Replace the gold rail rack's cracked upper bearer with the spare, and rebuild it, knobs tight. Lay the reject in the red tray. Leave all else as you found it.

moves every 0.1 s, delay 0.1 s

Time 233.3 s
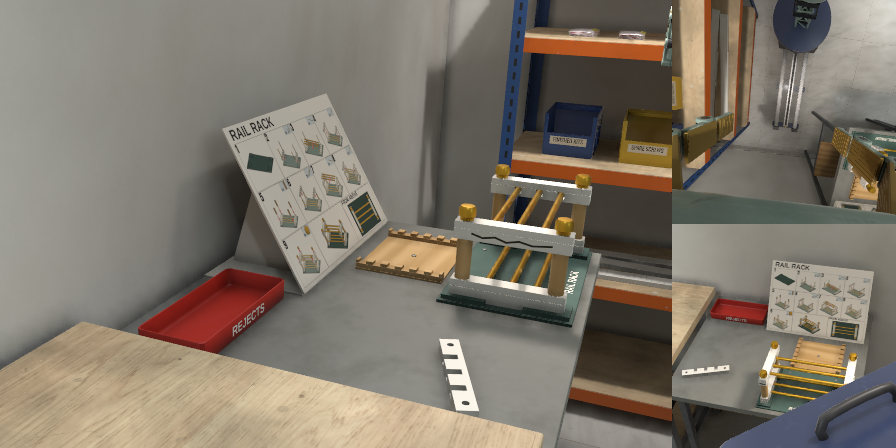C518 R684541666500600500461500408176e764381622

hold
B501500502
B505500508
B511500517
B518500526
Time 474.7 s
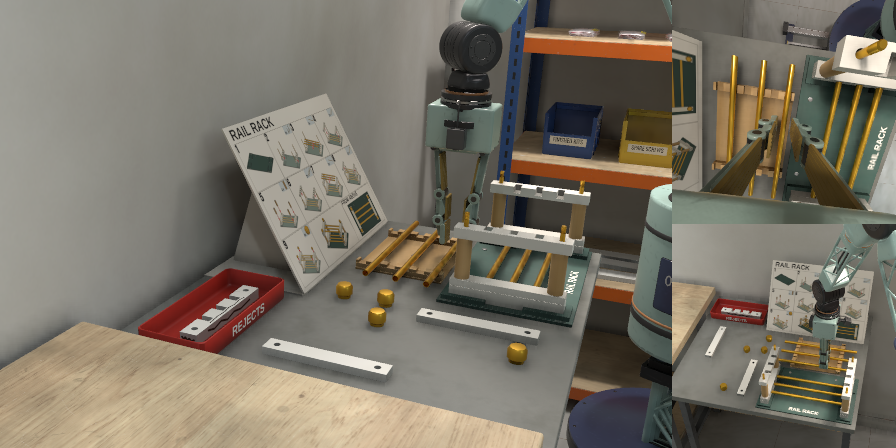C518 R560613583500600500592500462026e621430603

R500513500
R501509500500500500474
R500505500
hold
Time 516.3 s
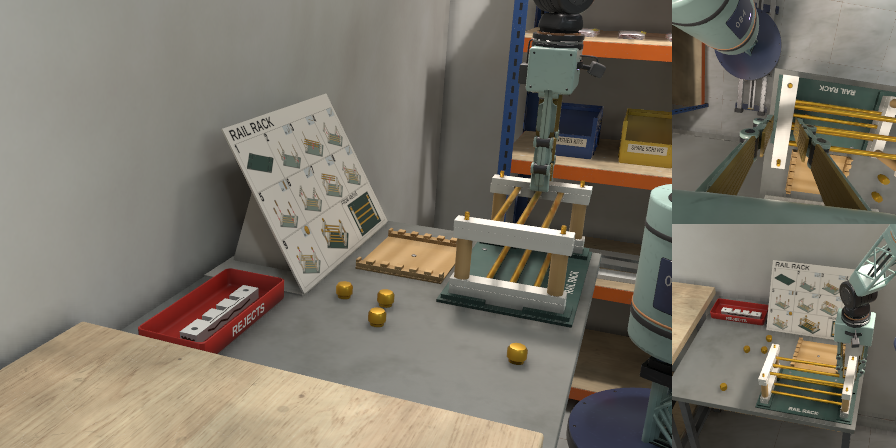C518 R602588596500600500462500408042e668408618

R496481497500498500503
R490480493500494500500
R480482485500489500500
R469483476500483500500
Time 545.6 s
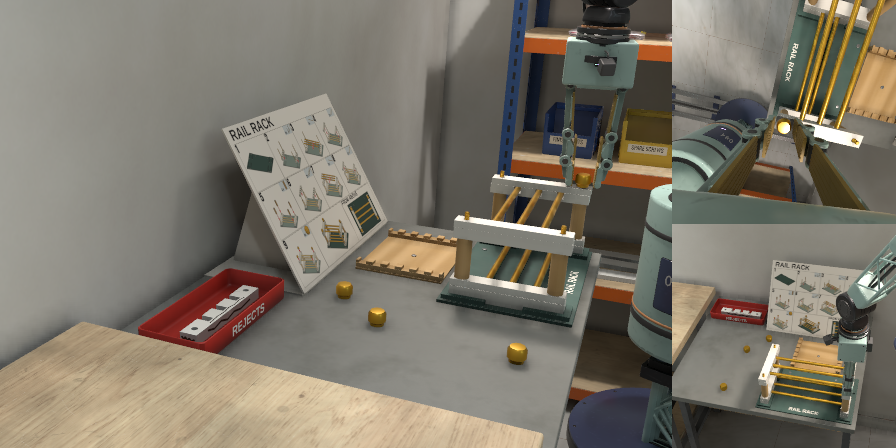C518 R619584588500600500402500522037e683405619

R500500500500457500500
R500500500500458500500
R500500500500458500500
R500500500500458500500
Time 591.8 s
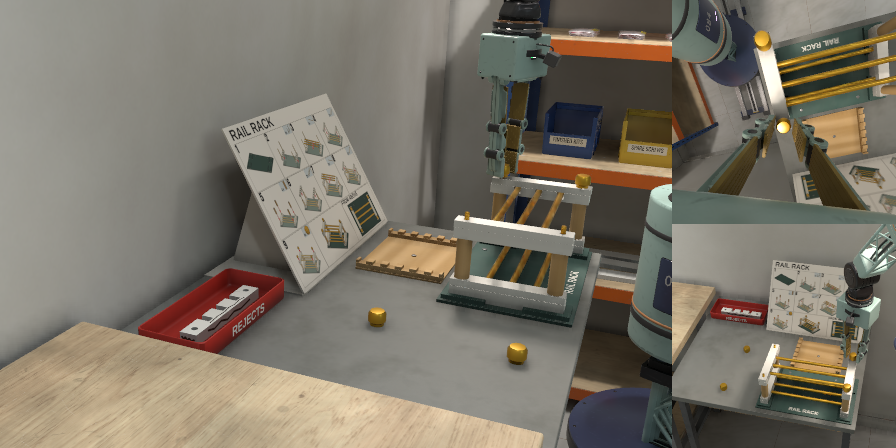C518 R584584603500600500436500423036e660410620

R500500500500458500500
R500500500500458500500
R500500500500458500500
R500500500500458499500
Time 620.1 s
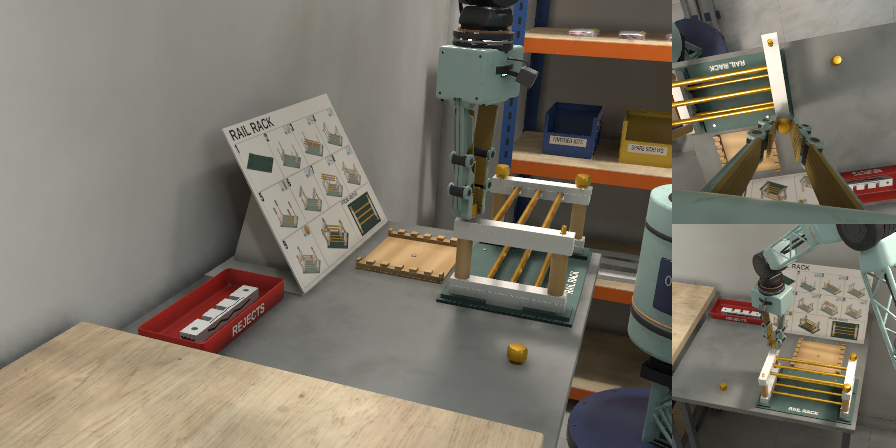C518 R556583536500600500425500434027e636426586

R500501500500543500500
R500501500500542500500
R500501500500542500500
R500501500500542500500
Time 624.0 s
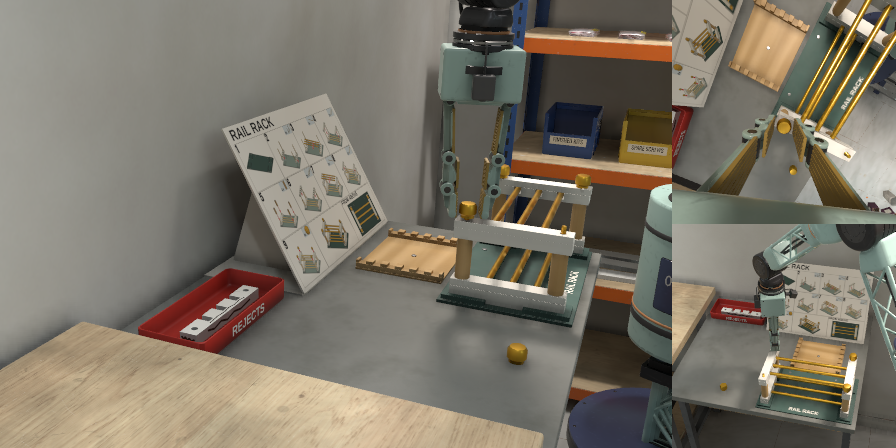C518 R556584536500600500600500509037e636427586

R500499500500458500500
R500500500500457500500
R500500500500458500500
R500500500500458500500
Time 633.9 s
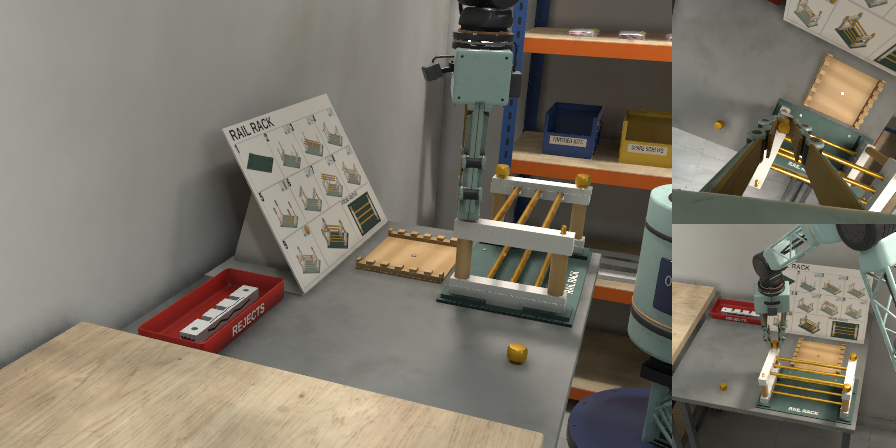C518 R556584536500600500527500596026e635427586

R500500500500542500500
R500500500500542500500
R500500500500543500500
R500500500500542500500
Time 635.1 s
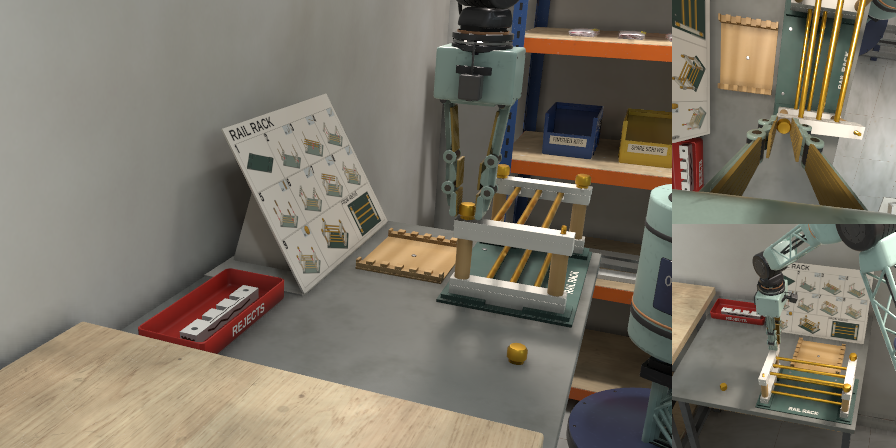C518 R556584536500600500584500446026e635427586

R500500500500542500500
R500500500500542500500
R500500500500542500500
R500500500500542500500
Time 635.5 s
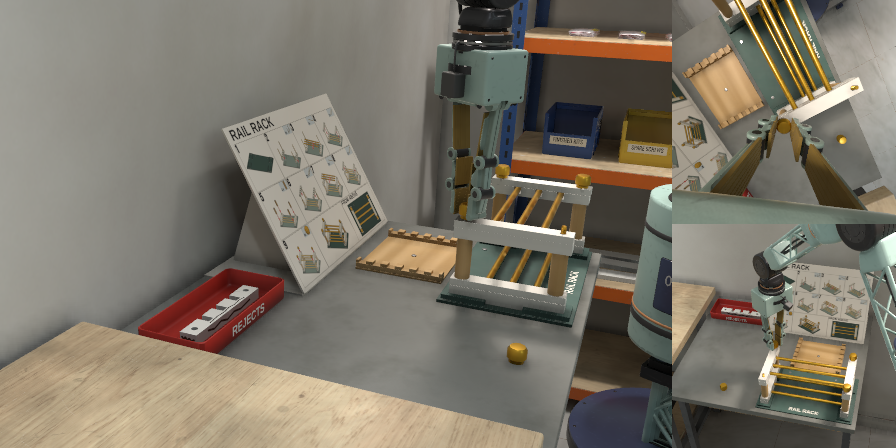C518 R557584536500600500537500407026e635427586

R500500500500542500500
R500500500500542500500
R500500500500542500500
R500500500500542500500
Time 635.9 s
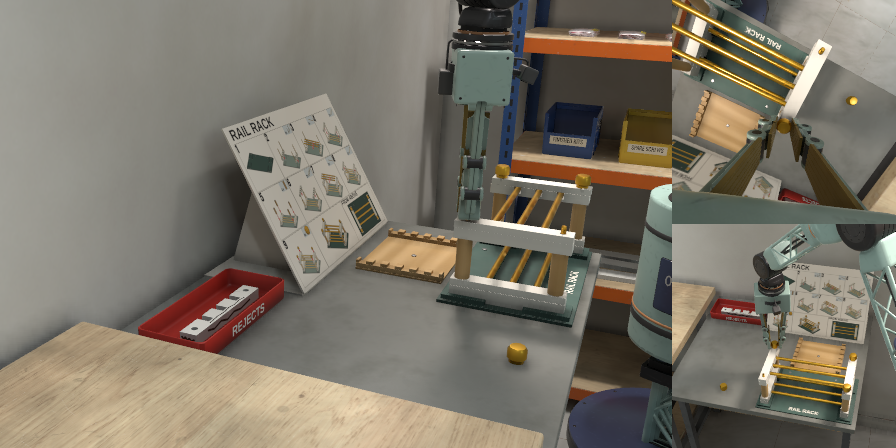C518 R557584536500600500476500403026e635427586

R500500500500542500500
R500500500500542500500
R500500500500542500500
R500500500500542500500
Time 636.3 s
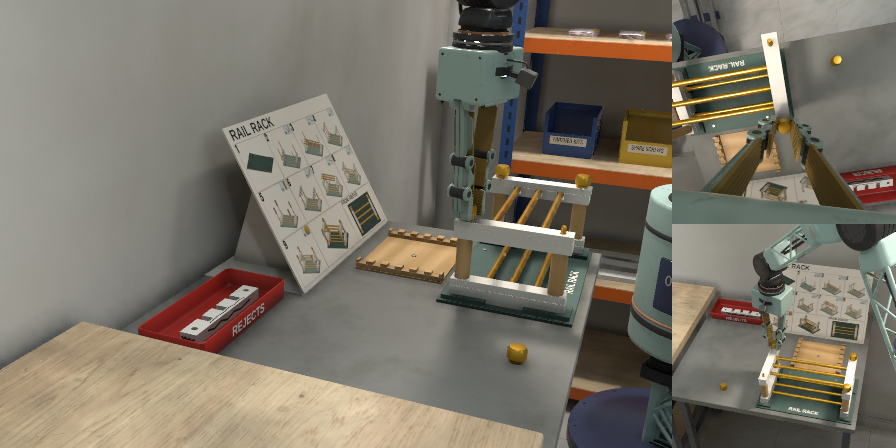C518 R556584536500600500425500434026e635427586

R500500500500543500500
R500500500500542500500
R500500500500542500500
R500500500500542500500
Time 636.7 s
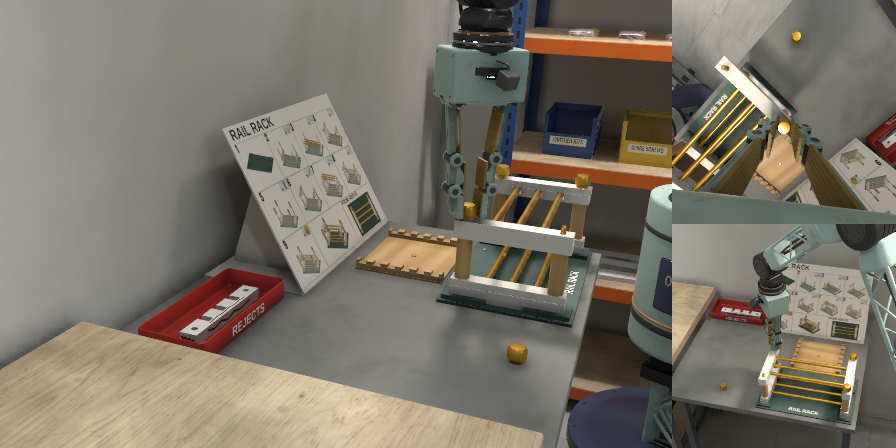C518 R556584536500600500401500483026e635427586

R500500500500542500500
R500500500500537500510
R500500500500522500500
R500500500500508500500
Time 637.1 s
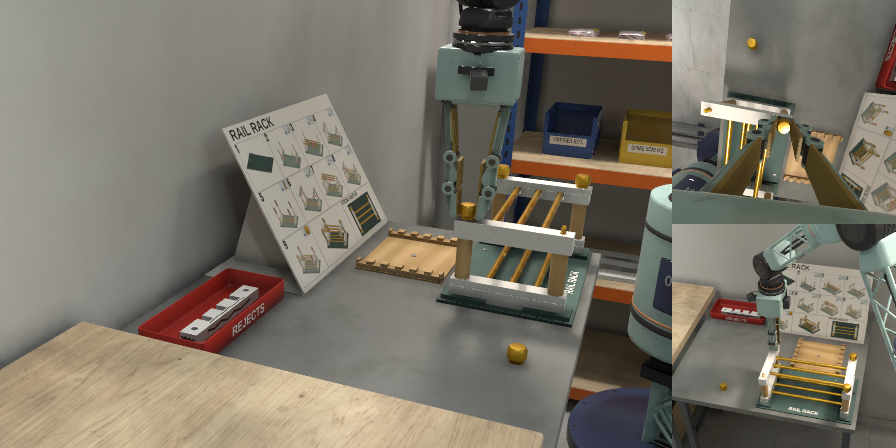C518 R556584536500600500408500540037e635427586

hold
hold
hold
hold
R500500500500483500500
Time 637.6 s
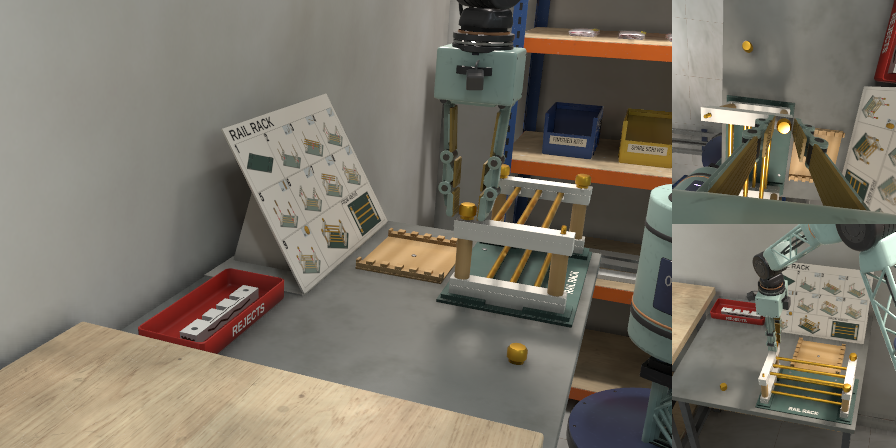C518 R556584536500600500409500541037e635427586

R500500500500466500500
R500500500500458500500
R500500500500458500500
R500500500500457500500
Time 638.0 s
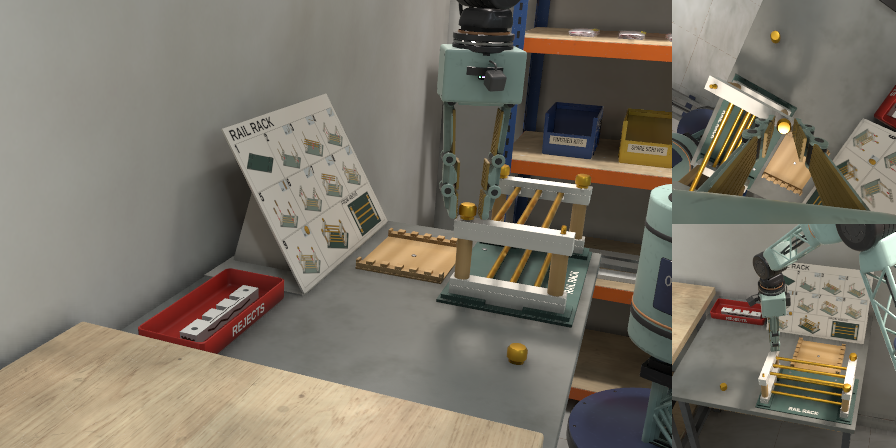C518 R556584536500600500401500487037e635427586

R500500500500458500500
R500500500500458500500
R500500500501458500500
R500500500501458500500
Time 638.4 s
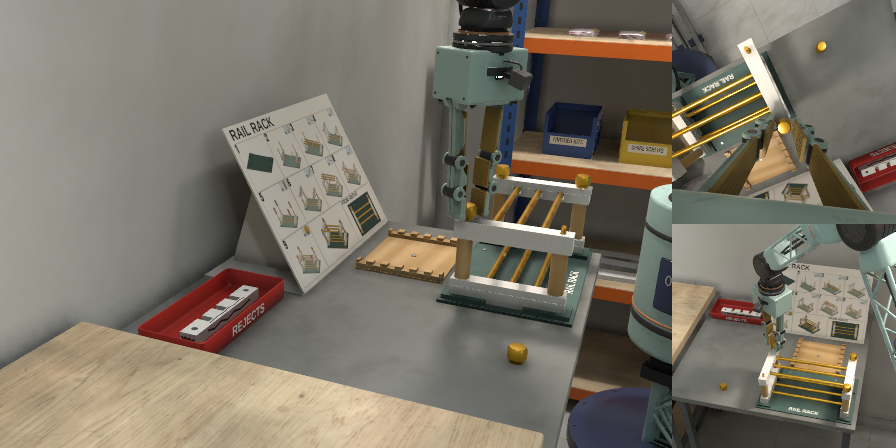C518 R556584536500600500427500432037e635427586

R500500500500458500500
R500500501500458500500
R500500501500458500500
R500501500500458500500
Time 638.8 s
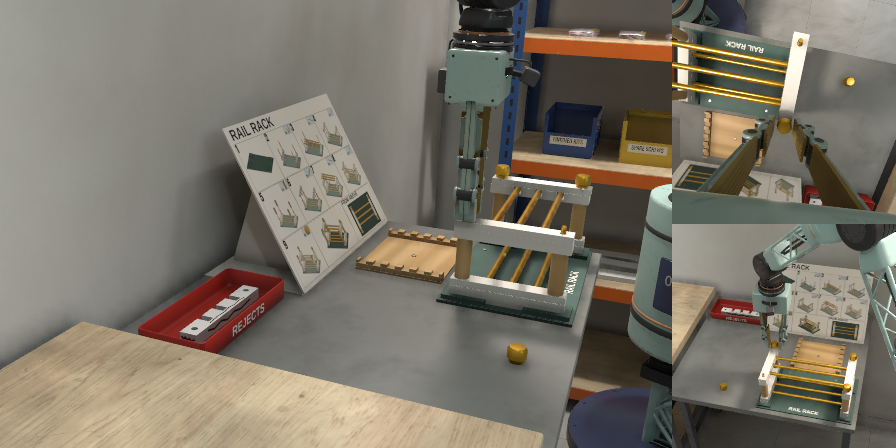C518 R556584536500600500480500402037e636427586

R500500500500458499500
R500500500500458500500
R500500500500458500500
R500500500500458500500
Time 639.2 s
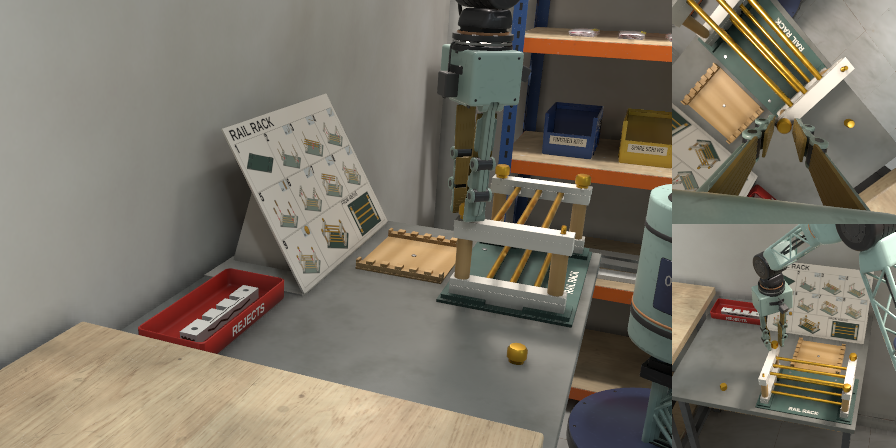C518 R557584536500600500541500409037e635427586

R500500499500458500500
R500500500500458500500
R500500500500458500500
R500500500500458500500
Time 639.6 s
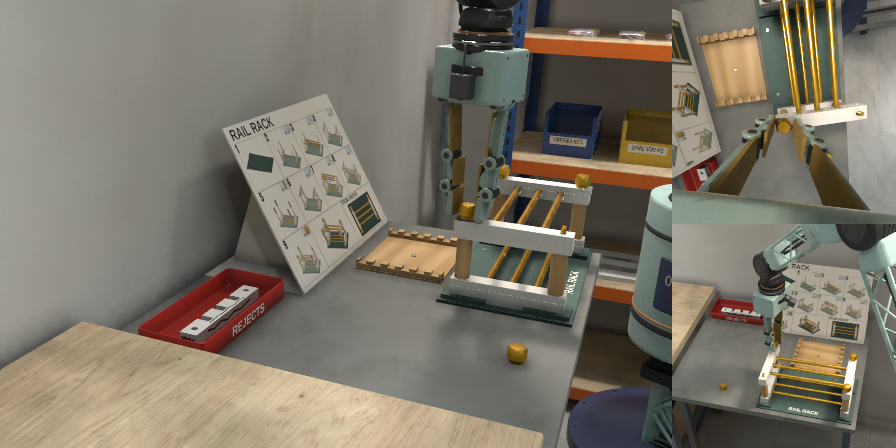C518 R556584536500600500586500449037e635427586

R500500500500458500500
R500500500500458500500
R500500500500458500500
R500500500500458500500
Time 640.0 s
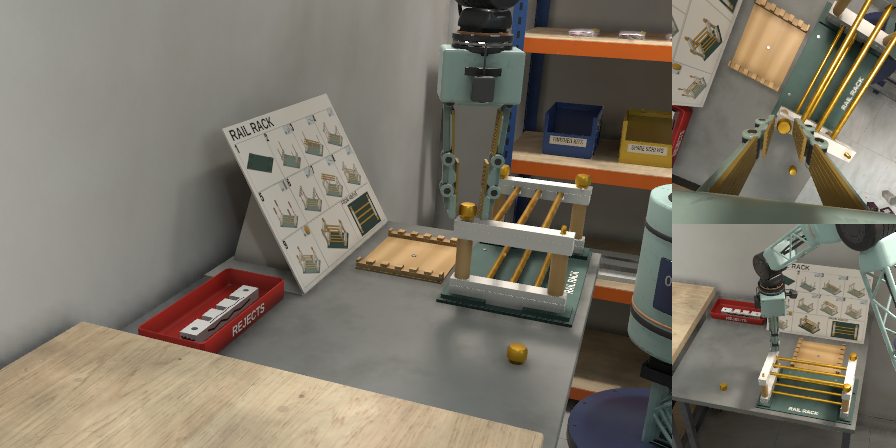C518 R556584536500600500600500501037e635427586

R500500500500458500500
R500500500500458500500
R500500500500458500500
R500500500500458500500
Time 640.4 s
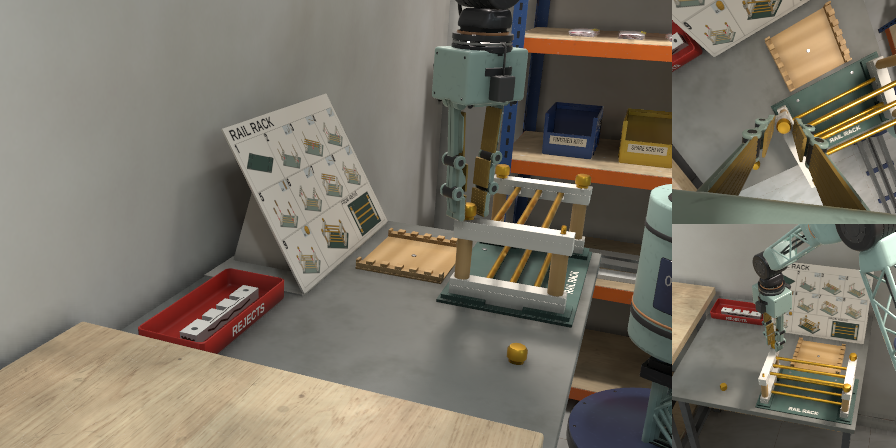C518 R556584536500600500576500565037e635427586

R500500500500458500500
R500500500500458500500
R500500500500458500500
R500500500500458500500
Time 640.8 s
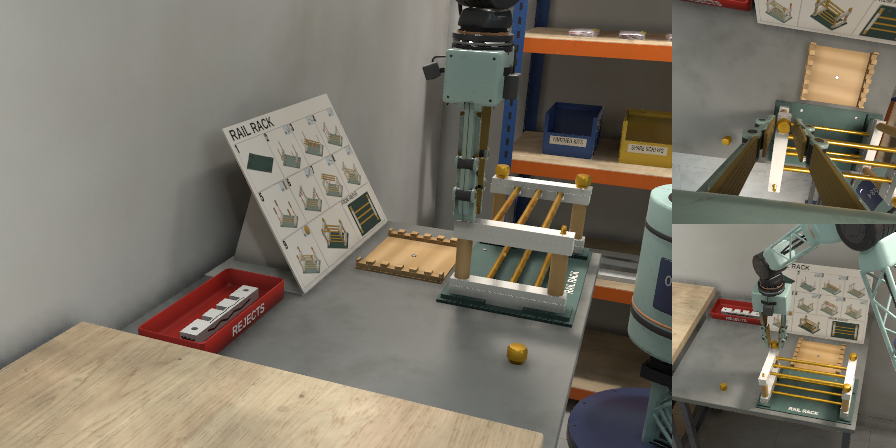C518 R556584536500600500524500597037e635427586

R500500500500463500478
R500500500500478500500
R500500500500492500500
hold
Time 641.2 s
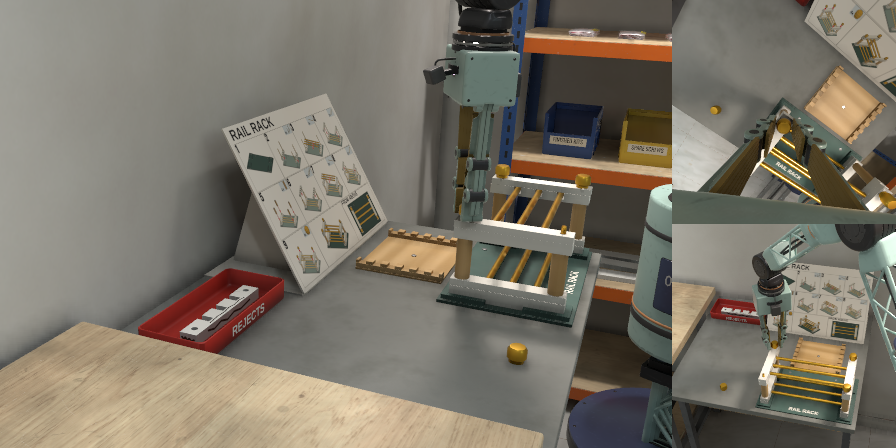C518 R557584536500600500488500599027e635427586

hold
hold
R500500500500500500500
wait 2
R500500500500517500500
R500500500500534500500
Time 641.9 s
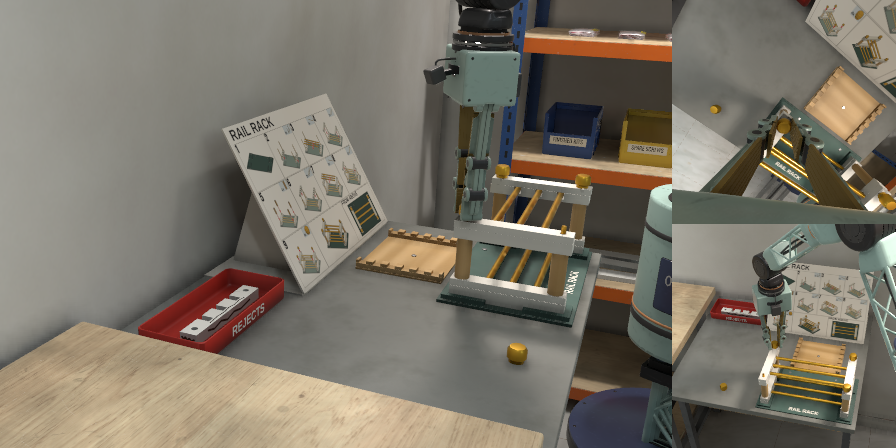C518 R556584536500600500490500600026e635427586

R500500500500542500500
R500500500500542500500
R500500500500542500500
R500500500500542500500
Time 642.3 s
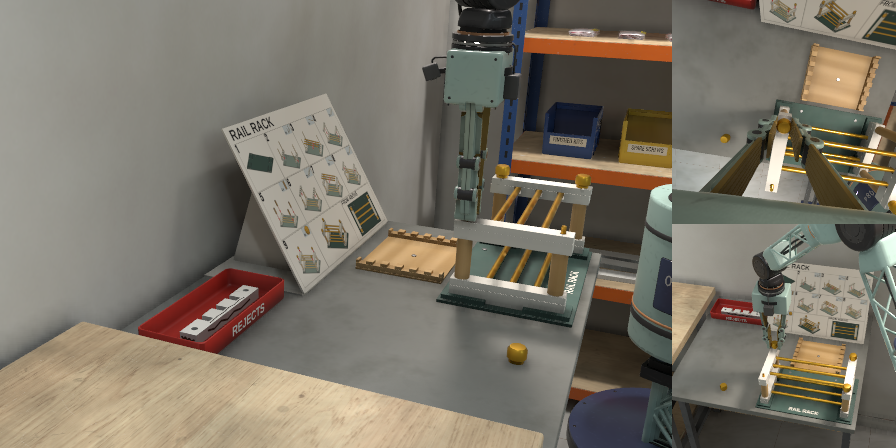C518 R556584536500600500549500587026e635427586

R500500500500542500500
R500500500500542501500
R500500500500542501500
R500500500500542500500
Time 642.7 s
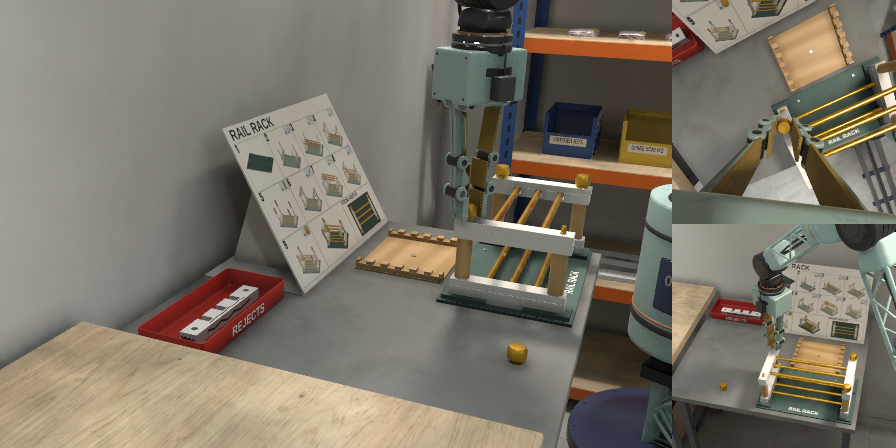C518 R556584536500600500587500549026e635427586

R500500500500542500500
R500500500500543500500
R500500500500542500500
R500500500500542500500
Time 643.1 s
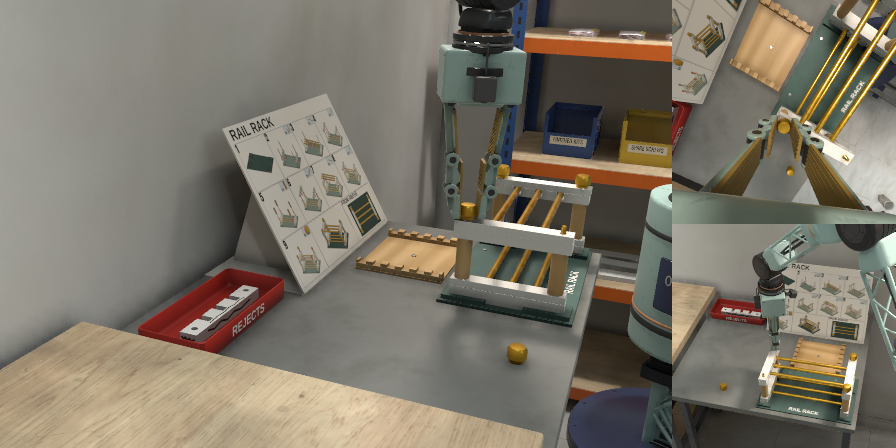C518 R556584536500600500598500482026e635427586

R500500500500542500500
R500500500500542500500
R500500500500542500500
R500500500500542500500
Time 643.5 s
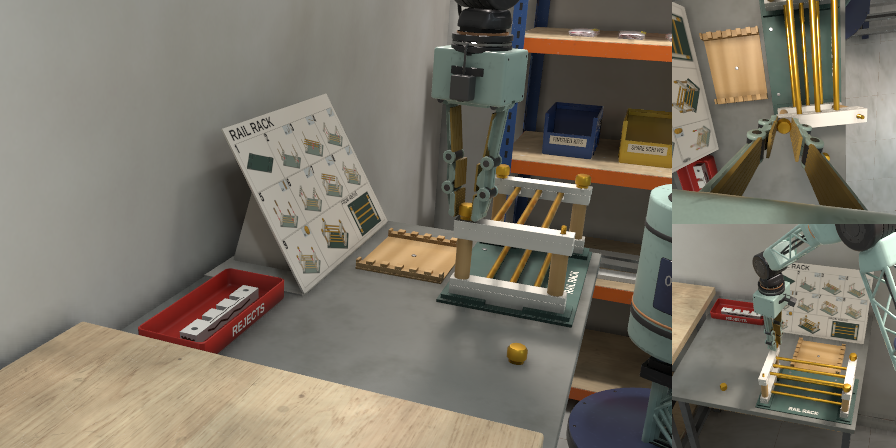C518 R556584536500600500570500428026e635427586

R500500500500543500500
R500500500500542500500
R500500500500542500500
R500500500500542500500
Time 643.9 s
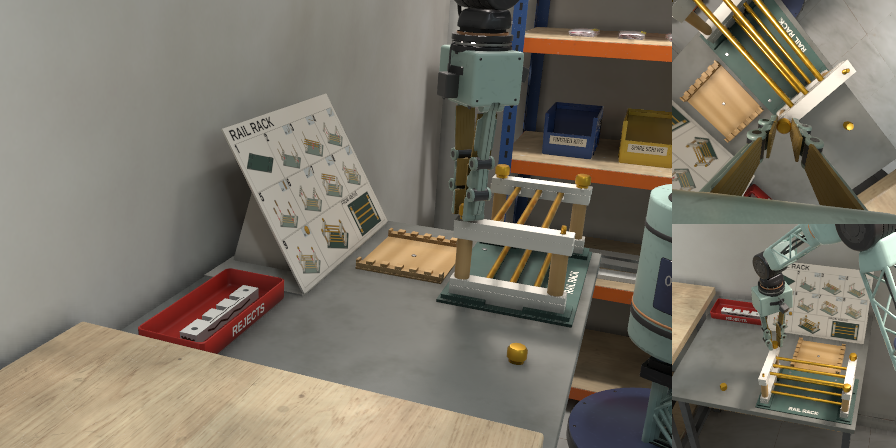C518 R556584536500600500522500403026e635427586

R500500500501542500500
R500500500501542500500
R500500500500542500500
R500500500500542500500
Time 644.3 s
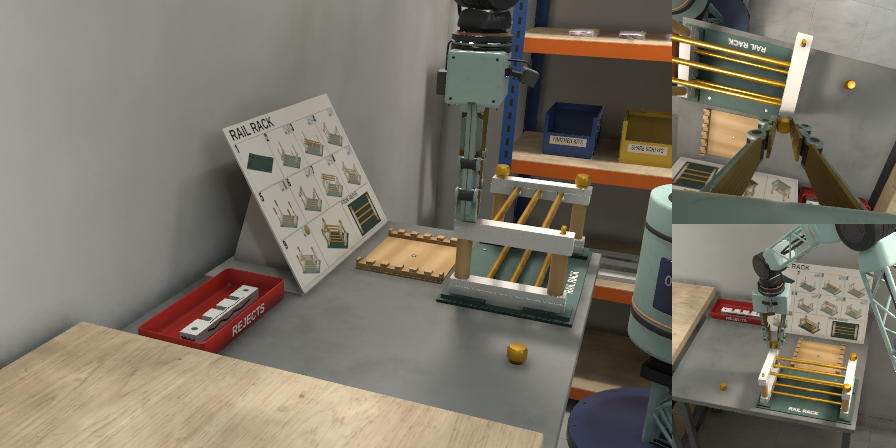C518 R556584536500600500455500411026e635427586

R500500500500542500500
R500500500501542500500
R500500500500542500500
R500500500500542500500
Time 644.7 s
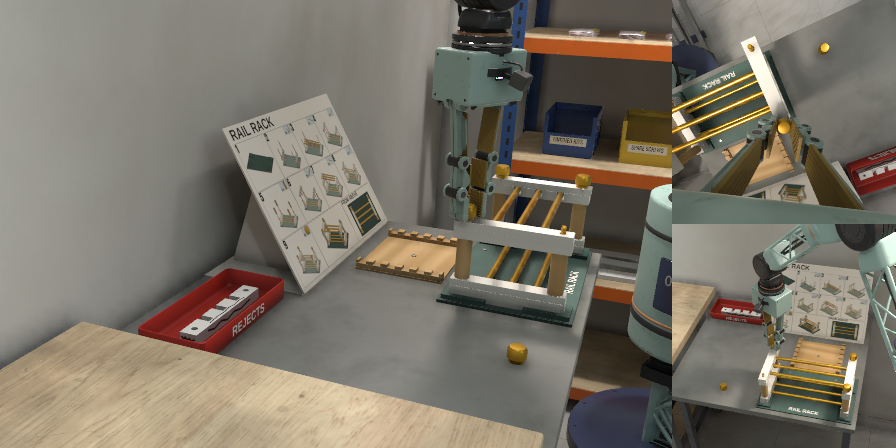C518 R556584536500600500411500453026e635427586

R500500500500543500500
R500500500500542500500
R500500500500542500500
R500500500500537500510
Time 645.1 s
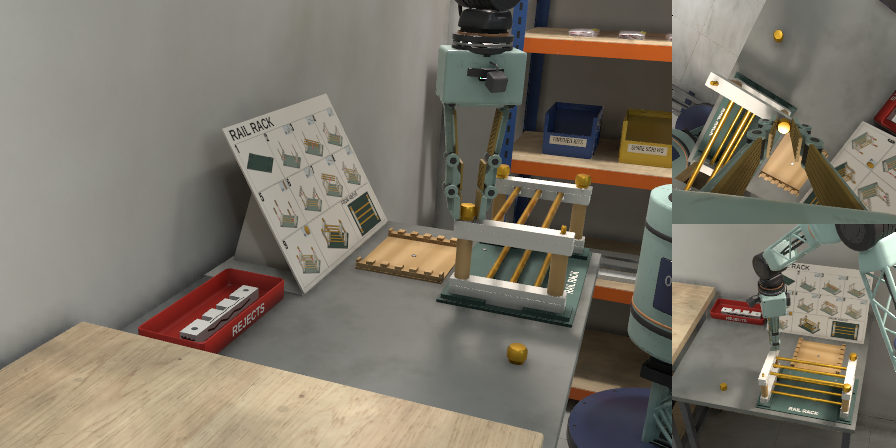C518 R556584536500600500401500514026e635427586

R500500500500522500500
R500500500500508500500
hold
hold
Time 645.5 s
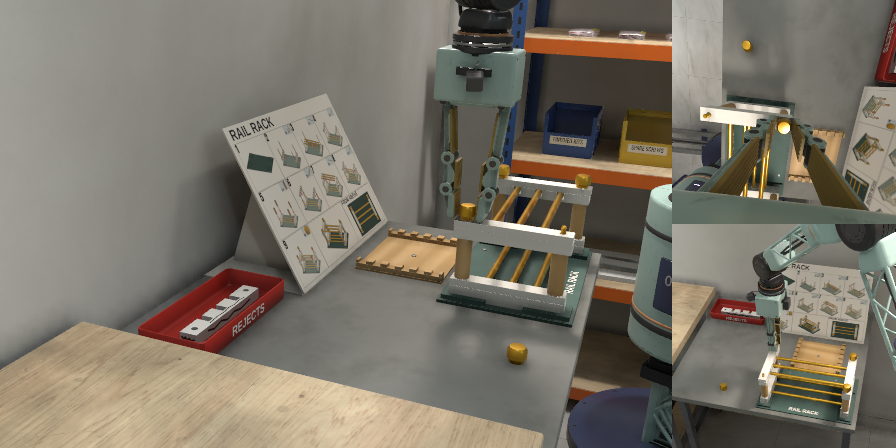C518 R556584536500600500409500541037e635427586

hold
hold
R500500500500483500500
R500500500500466500500
R500500500500458500500
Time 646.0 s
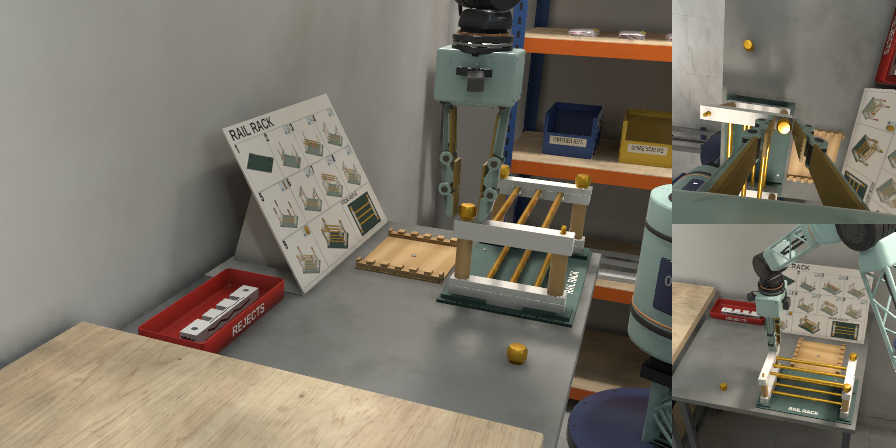C518 R556584536500600500403500526036e635427586

R500500500500457500500
R500500500500457500500
R500500500500458500500
R500500500500458500500
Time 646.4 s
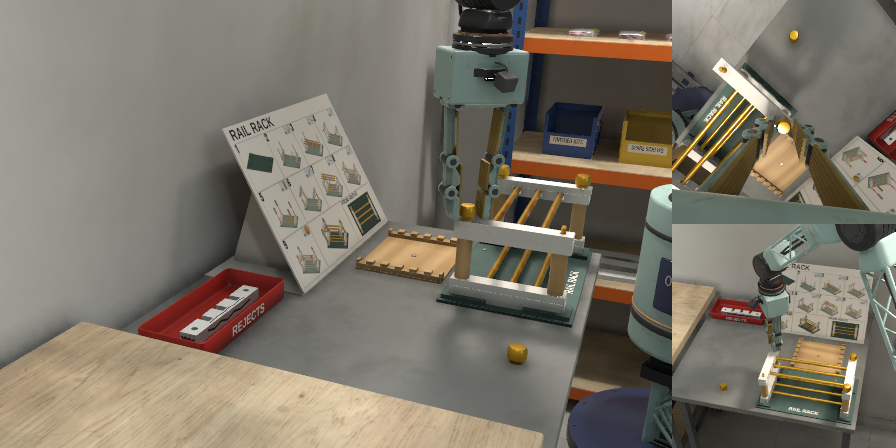C518 R556584536500600500404500471036e635427586

R500500500500458500500
R500500500500458500500
R500500500500458500500
R500500500500458500500
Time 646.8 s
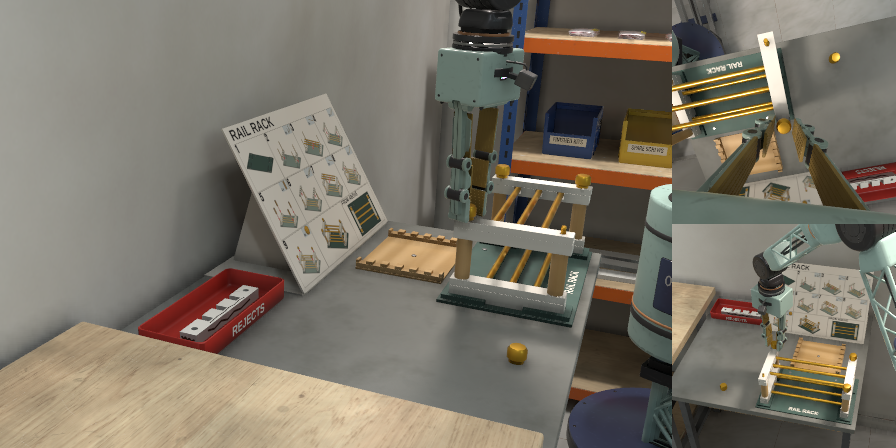C518 R556584536500600500445500417036e635427586

R500500500500458500500
R500500500501458500500
R500499500501458500500
R500500500500458500500
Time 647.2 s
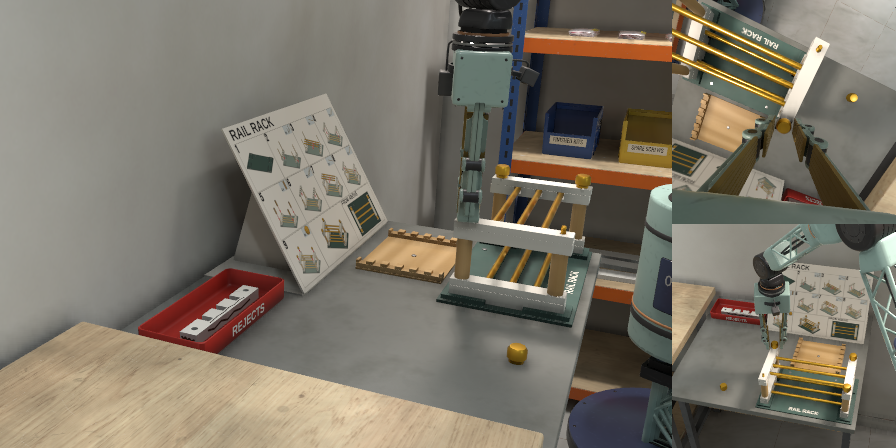C518 R556584536500600500496500400036e635427586

R500500501500458500500
R500500500500458500500
R500500500500458500500
R500500500500458500500
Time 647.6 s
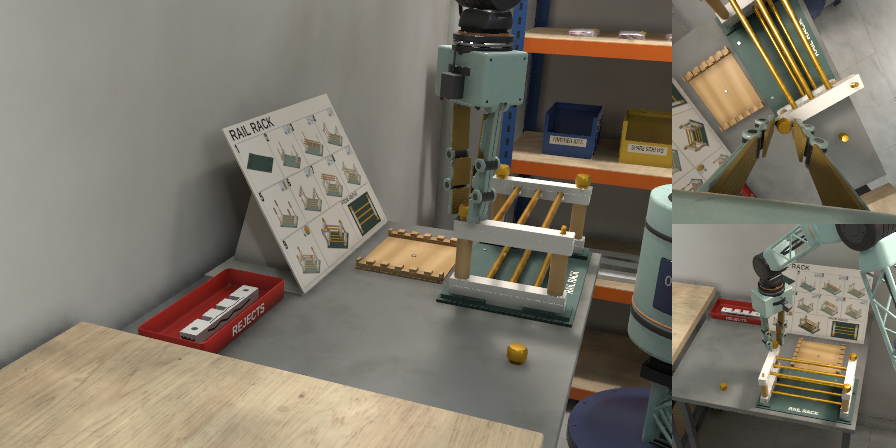C518 R556584536500600500561500421036e635427586

R500500500500458500500
R500499500500458500500
R500500500500458500500
R500500500500458500500
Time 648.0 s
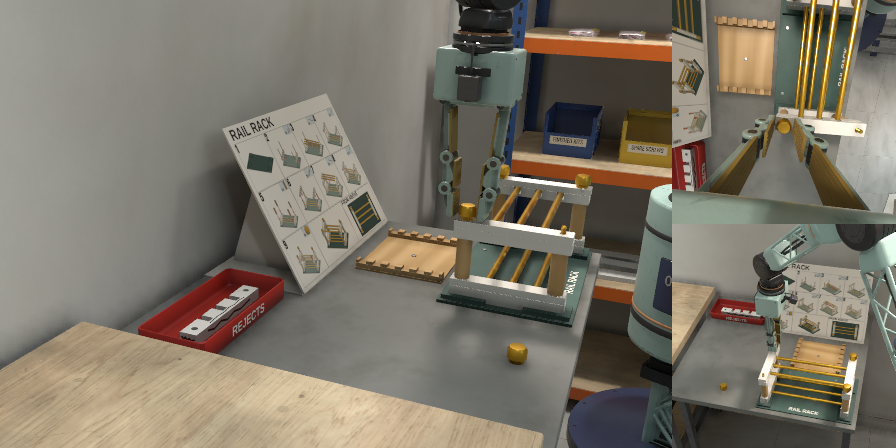C518 R556584536500600500593500463036e635427586

R500500500501458500500
R500500500500458500500
R500500500500458500500
R500500501500458500500
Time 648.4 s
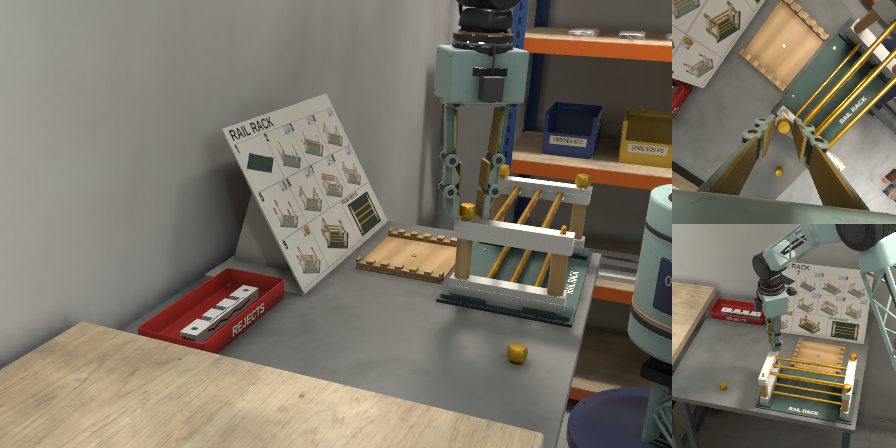C518 R556584536500600500595500532036e635427586

R501500500500458500500
R500500500500458500500
R500500500500458500500
R500500500500458500500
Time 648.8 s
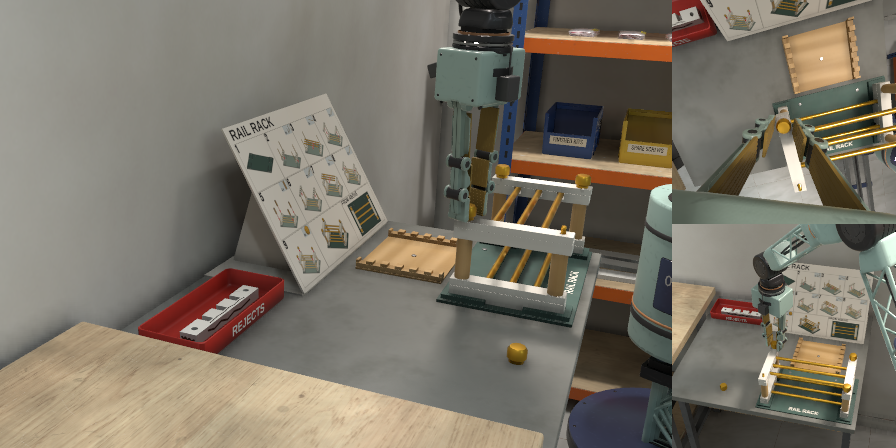C518 R556584536500600500559500581036e635427586

R500500500500458500500
R500499500500458500500
R500499500500463500479
R500500500500478500500
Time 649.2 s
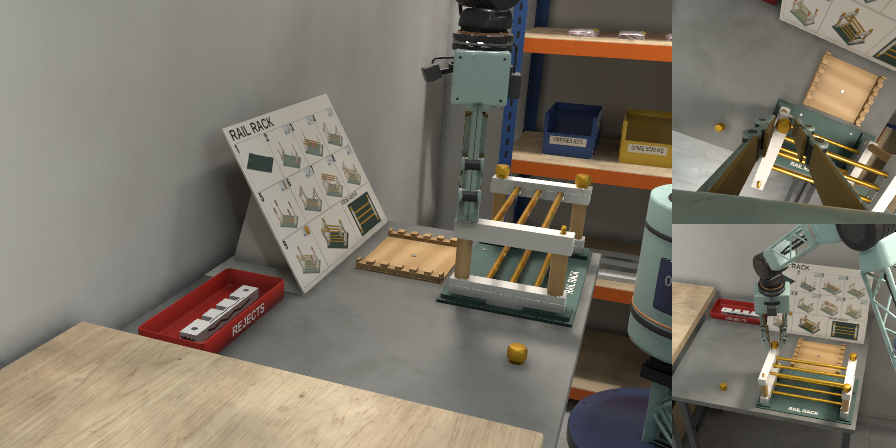C518 R556584536500600500501500600036e635427586

R500501500500492500500
hold
hold
hold
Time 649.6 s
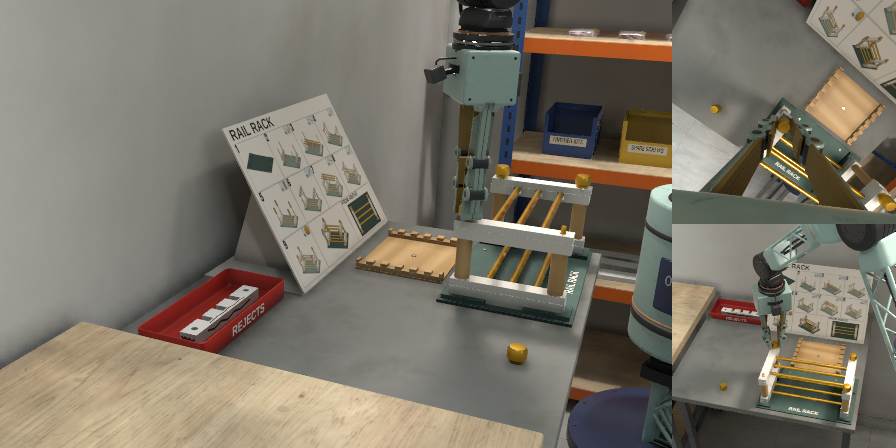C518 R556584536500600500488500599026e635427586

hold
R500501500500517500500
R500501500500535500500
R500501500500543500500
R500501500500543500500
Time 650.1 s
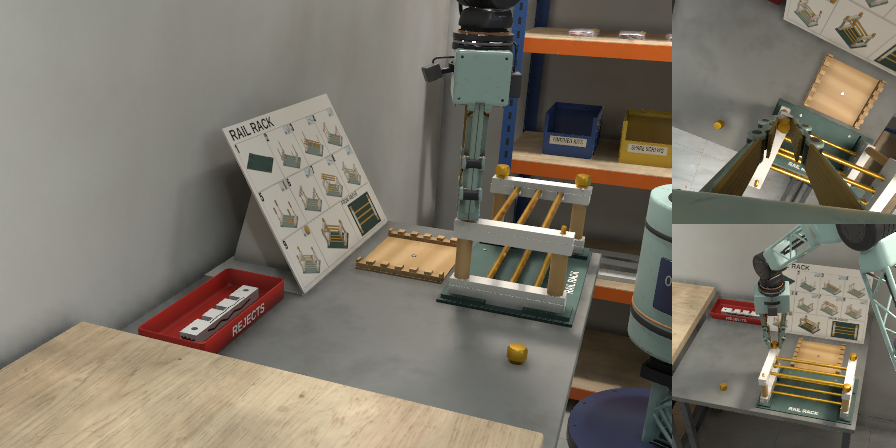C518 R556584536500600500527500596026e635427586

R500501500500543500500
R500501500500542500500
R500501500500542500500
R500501500500542500500
